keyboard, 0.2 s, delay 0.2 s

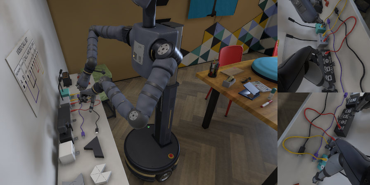R -439 633 982, -57 75 33, -4 37 -93, 69, tips 15 -12 123, 15 101 125, 7 44 74, -10 40 66, -21 39 59. L -344 613 748, -40 81 -43, 74 0 -68, 72, tips 15 12 123, 15 -106 124, 6 -44 74, -10 -40 66, -22 -39 59. Base. Camera 710, -1 57 82, 100 2 0

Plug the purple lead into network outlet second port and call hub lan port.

R> x25 thumb 0 8 0 index 0 -5 0 L> d3 f2 s13 q7 x27 thumb 0 -3 0 index 0 8 0
